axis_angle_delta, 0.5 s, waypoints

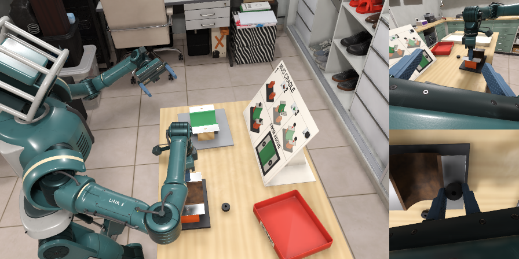R 421 -192 92, 0 0 -100, 15 99 0, 29. L 467 124 264, 11 -99 -7, -94 -8 -33, 110. Base. Camera 207 -893 997, 25 68 -69, 91 -41 -6

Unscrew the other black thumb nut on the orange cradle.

right position: -0.1 0.1 0.0; rotation: 0.01 0.00 1.00 43.4; gripper: 0.0
left position: 0.0 0.0 0.0
base: 0.0 0.0 0.0
